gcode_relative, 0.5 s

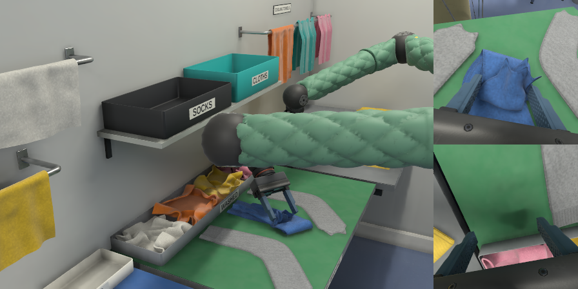R 709 -284 102, 9 0 -100, 0 100 0, 90. L 606 25 35, -64 42 -64, 55 84 0, 70. Base. Camera 206 1148 684, 46 -82 -34, -88 -48 -1

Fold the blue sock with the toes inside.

T2 G91 G1 X0.9 Y2.3 Z-1.4 A0.0 B0.0 C0.0 S69.8
